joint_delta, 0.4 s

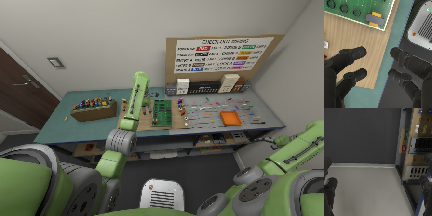R joints 55 -15 86 44 65 -153 -2, 318 -541 232, 0 0 -100, 98 20 0, 126, tips 18 -74 147, 18 74 147, -18 74 147, -18 -74 147. L joints -6 0 75 38 60 -148 87, 547 152 232, 1 0 -100, -94 -35 0, 33, tips 18 24 147, 18 -24 147, -18 -24 147, -18 24 147. Torso joints 846. Base. Camera 105 7 826, 62 5 -79, 9 -100 0

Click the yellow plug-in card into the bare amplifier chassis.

R502503497499500501498500m500500500 L497499502499500499502499t500500500i500500501m500500501r500500500 B558596394
